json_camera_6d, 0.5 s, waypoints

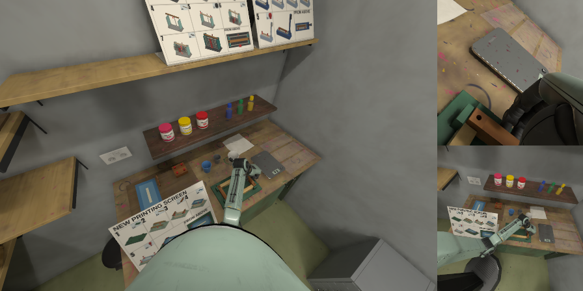R 206 220 984, -2 74 67, 85 -34 40, 14, tips 19 39 148, 31 73 150, 9 73 150, -14 51 68. Base. Head -2 47. Camera 918, 0 -68 -73
{"arm": {"position": [0.206, 0.220, 0.984], "rotation": [-0.521, -0.579, 0.628, 0.853, -0.337, 0.398], "gripper": 0.014, "thumb": [0.019, 0.039, 0.148], "index": [0.031, 0.073, 0.150], "middle": [0.009, 0.073, 0.150], "ring": [-0.014, 0.051, 0.068]}, "base": [0.000, 0.000, 0.000], "head": [-0.036, 0.819]}

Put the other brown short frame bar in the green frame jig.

{"arm": {"position": [0.206, 0.227, 0.991], "rotation": [-0.521, -0.580, 0.626, 0.853, -0.337, 0.398], "gripper": 0.000, "thumb": [0.021, 0.061, 0.141], "index": [0.029, 0.062, 0.146], "middle": [0.008, 0.061, 0.145], "ring": [-0.013, 0.051, 0.068]}, "base": [0.001, 0.000, 0.000], "head": [-0.036, 0.819]}
